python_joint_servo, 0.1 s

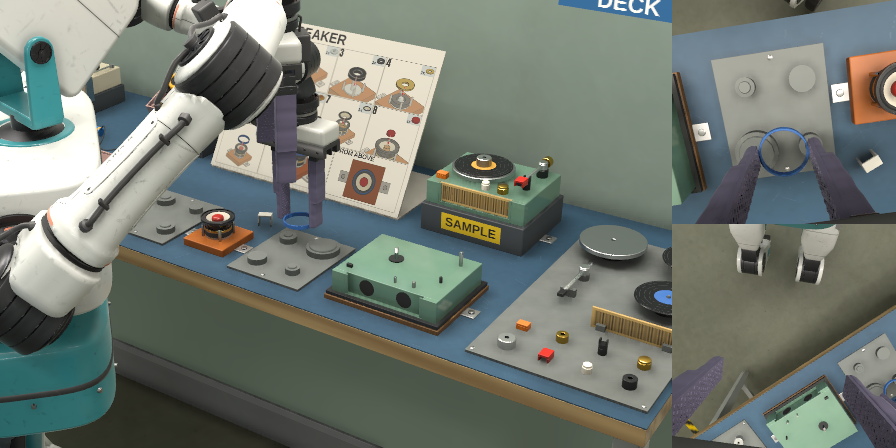R joints 134 2 -96 75 -46 97 -106, 369 49 1120, 0 0 -100, 0 100 0, 128. L joints -50 126 43 102 110 -73 79, 455 328 888, 1 0 -100, -68 74 0, 52. Torso joints 287. Camera 135 -1271 1684, 21 87 -45, 97 -23 0
right.servo_j([2.339, 0.032, -1.668, 1.313, -0.809, 1.701, -1.847])
right.gripper.move(0.128)
left.servo_j([-0.868, 2.205, 0.744, 1.785, 1.918, -1.278, 1.372])
left.gripper.move(0.052)
torso.move(0.287)

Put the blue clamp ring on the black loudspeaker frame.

left.servo_j([-0.722, 2.028, 0.671, 1.946, 1.852, -1.356, 1.386])
left.gripper.move(0.049)
